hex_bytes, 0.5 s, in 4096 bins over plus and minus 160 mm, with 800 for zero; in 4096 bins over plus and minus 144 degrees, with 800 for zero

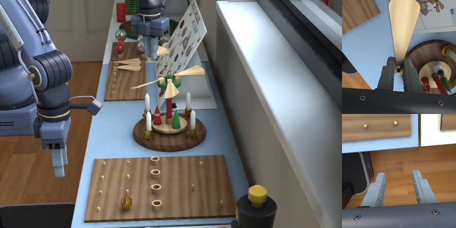R -247 608 978, 0 100 0, 5 0 -100, 40. L -66 551 1525, 0 100 0, 87 0 -48, 12. Base. Camera 743, 0 44 90, 100 1 0

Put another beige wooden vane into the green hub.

800800800800800800A2145DC5A6D3803801681EB5800800800
